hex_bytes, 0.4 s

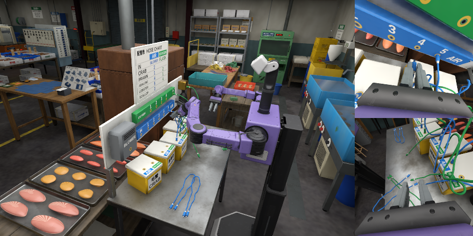R 307 702 1644, -35 64 -68, -89 -1 45, 28. L -12 654 1424, -65 63 43, 35 -25 90, 12. Base. Camera 929, 1 43 90, 100 -3 0

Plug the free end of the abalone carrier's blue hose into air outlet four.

800800800800800800B4F82D80A8528098407FDFF9800800800
